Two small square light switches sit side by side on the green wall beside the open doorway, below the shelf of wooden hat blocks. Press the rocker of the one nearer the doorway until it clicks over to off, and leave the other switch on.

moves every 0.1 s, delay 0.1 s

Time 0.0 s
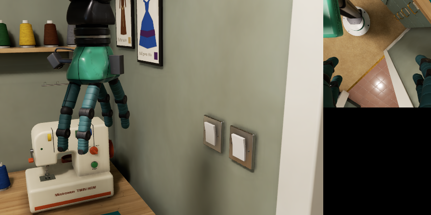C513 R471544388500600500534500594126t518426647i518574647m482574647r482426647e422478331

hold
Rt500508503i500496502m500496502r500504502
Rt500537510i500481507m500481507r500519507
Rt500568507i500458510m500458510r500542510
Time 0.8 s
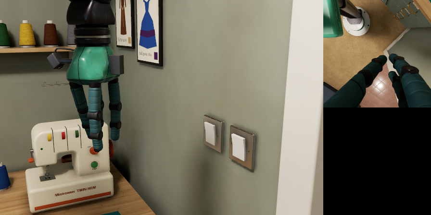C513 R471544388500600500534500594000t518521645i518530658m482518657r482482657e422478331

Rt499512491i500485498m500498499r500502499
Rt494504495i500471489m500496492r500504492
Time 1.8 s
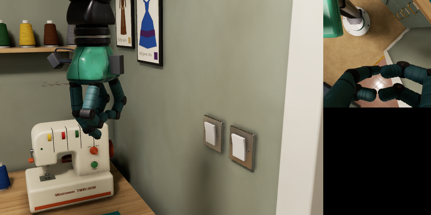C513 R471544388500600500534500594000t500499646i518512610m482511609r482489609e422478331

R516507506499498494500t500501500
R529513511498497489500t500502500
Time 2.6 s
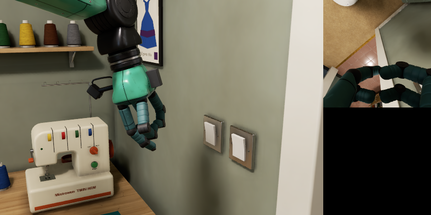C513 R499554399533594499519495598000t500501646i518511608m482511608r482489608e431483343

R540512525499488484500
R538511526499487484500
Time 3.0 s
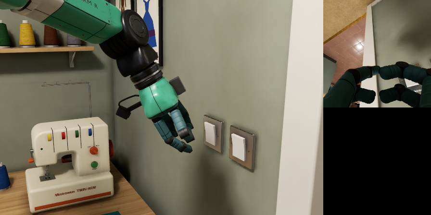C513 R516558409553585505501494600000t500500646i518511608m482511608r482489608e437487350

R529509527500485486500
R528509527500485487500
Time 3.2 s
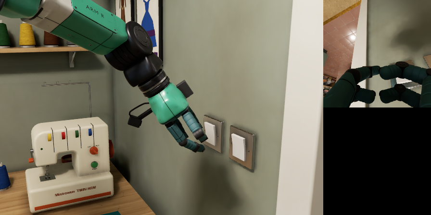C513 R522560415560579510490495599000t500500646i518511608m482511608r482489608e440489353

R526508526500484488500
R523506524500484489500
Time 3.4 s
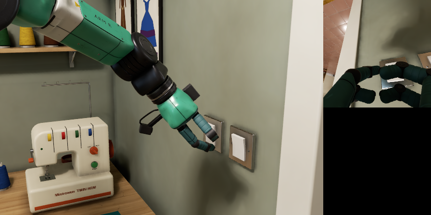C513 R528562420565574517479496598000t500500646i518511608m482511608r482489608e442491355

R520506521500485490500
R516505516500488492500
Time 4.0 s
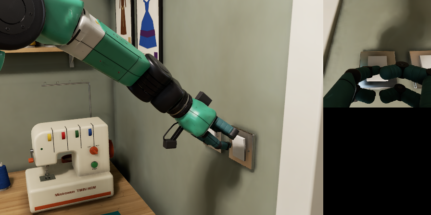C513 R537564430570564531458502591000t500500646i518511608m482511608r482489608e447494358

hold
R500499500
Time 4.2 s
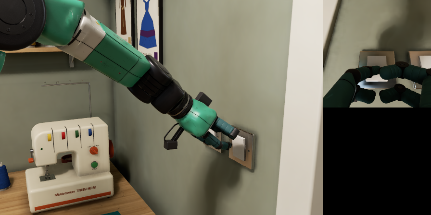C513 R537564430570564532458502591000t500500646i518511608m482511608r482489608e447494358

R502498500
R503496500
R503495500
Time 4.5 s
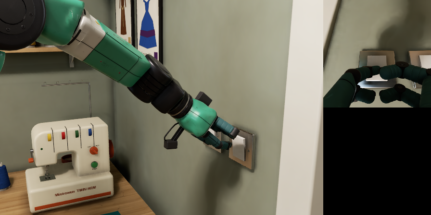C513 R537563430570564532457502590000t500500646i518511608m482511608r482489608e447494358

R504495501
R505498502
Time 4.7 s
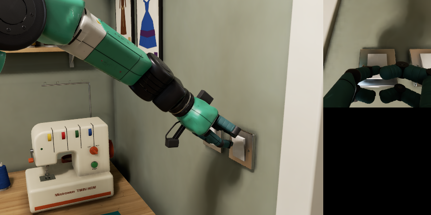C513 R538562430570564532457502591000t500500646i518511608m482511608r482489608e447494358

R505500502
R505500502
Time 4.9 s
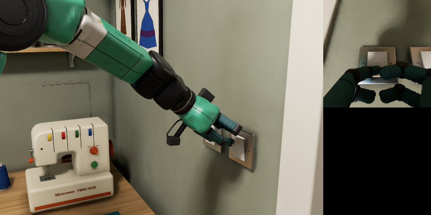C513 R539562430570564532457502591000t500500646i518511608m482511608r482489608e448495358

R504500501
R503500501
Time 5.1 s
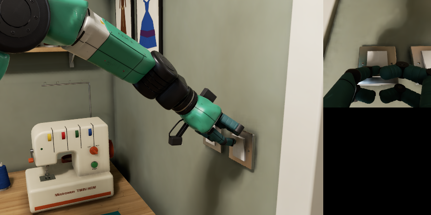C513 R540562431570564532457502590000t500500646i518511608m482511608r482489608e448495359

R504500502
R504500502
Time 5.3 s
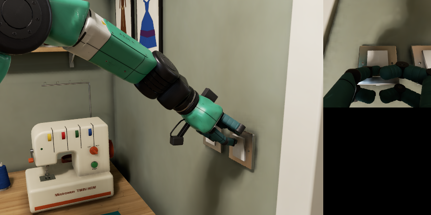C513 R540562431570564532458502591000t500500646i518511608m482511608r482489608e449496359

R504500502
R504500502
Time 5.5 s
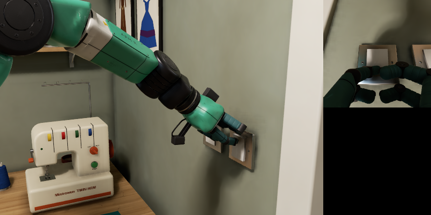C513 R541562431570564531458502591000t500500646i518511608m482511608r482489608e449496359

R500500500t500500501
hold
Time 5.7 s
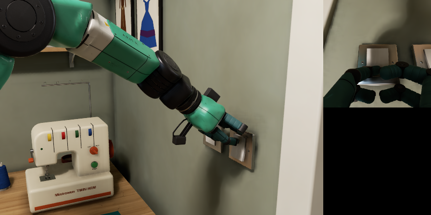C513 R542562431570564531458502591000t501500646i518511608m482511608r482489608e449496359

hold
hold
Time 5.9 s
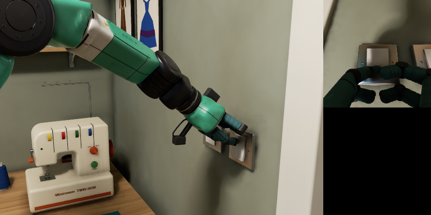C513 R541562431570564532458502591000t500500647i518511608m482511608r482489608e449496359

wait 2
R499500500
R493500497500500501500
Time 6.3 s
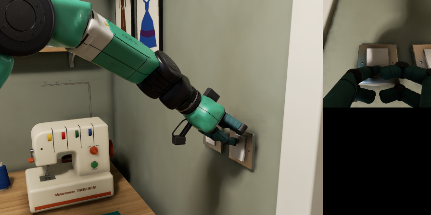C513 R541562431570564532458502591000t500500647i518511608m482511608r482489608e449496359

R485499493499500502500
R475498488498501504500
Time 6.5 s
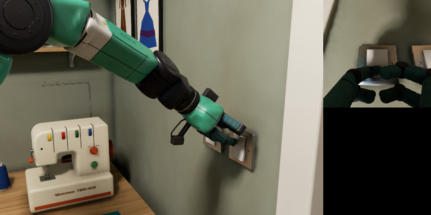C513 R539562430569565531458502591000t500500647i518511608m482511608r482489608e447495358

R467496484498503505500
R462494483498504506500
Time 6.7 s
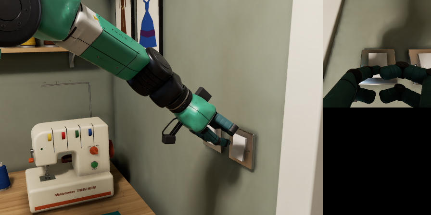C513 R532561427567568529459501591000t500500647i518511608m482511608r482489608e444491355

R461492482499505507500
R465492484499506507500
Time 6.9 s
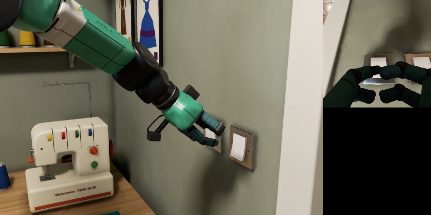C513 R524560423565571527462500592000t500500647i518511608m482511608r482489608e439488352

R471493487500506506500
R480494491500504505500
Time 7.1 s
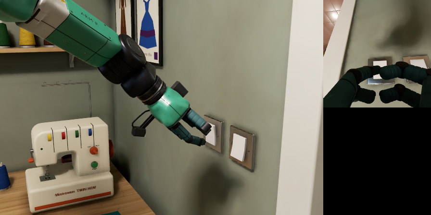C513 R518558420563574524466499594000t500500647i518511608m482511608r482489608e435486349

R487495494500503504500
R494498496
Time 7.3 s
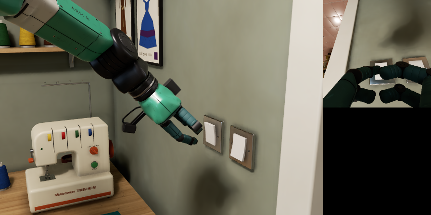C513 R515557419562575523468498595000t500500647i518511608m482511608r482489608e433485348

R498500499
hold
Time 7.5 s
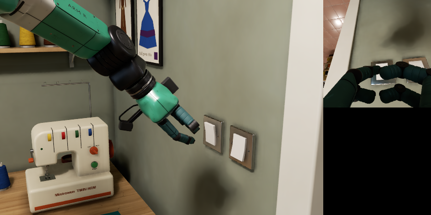C513 R514557418562576522468498595000t500500647i518511608m482511608r482489608e433484347

hold
Rt501496501i500501504m500501504r500499504
Rt505478506i500509521m500509521r500491521
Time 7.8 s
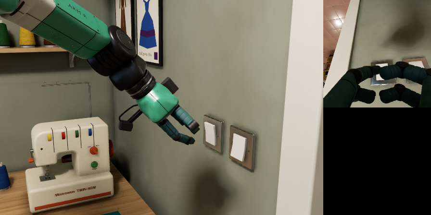C513 R514557418561576522468498595000t500499647i518511609m482511609r482489609e433485347

R500500500t510455507i500533537m500533537r500467537
Rt514440499i500549532m500549532r500451532
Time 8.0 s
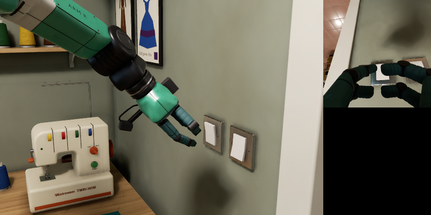C513 R514557418561576522468498595030t505477653i518522632m482522632r482478632e433485348

Rt511452494i500551515m500551515r500449515
Rt506471493
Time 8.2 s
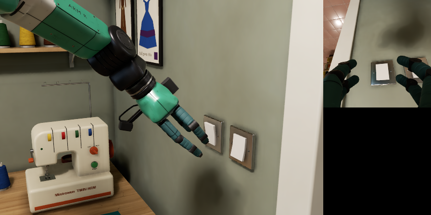C513 R514557418561576522468498595105t514438651i518559648m482559648r482441648e433485347

Rt504488496i500515498m500515498r500485498
hold
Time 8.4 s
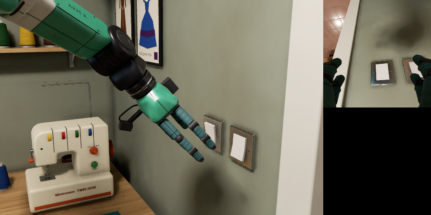C513 R514557418561576522468498595126t517427647i518572647m482572647r482428647e433485347

hold
hold
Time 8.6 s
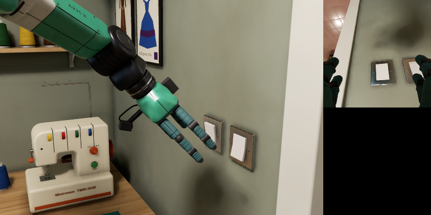C513 R514557418561576522468498595126t518426647i518574647m482574647r482426647e433485347

hold
hold
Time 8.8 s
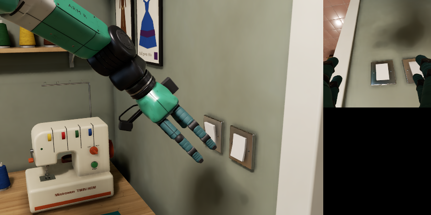C513 R514557418561576522468498595126t518426647i518574646m482574646r482426646e433485347

hold
hold
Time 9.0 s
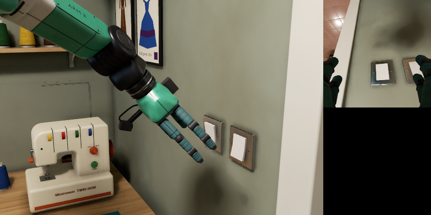C513 R514557418561576522468498595126t518426647i518574646m482574646r482426646e433485347

hold
hold
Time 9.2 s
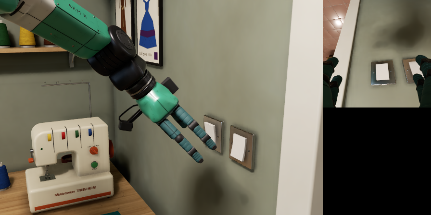C513 R514557418561576522468498595126t518426647i518574646m482574646r482426646e433485347

done
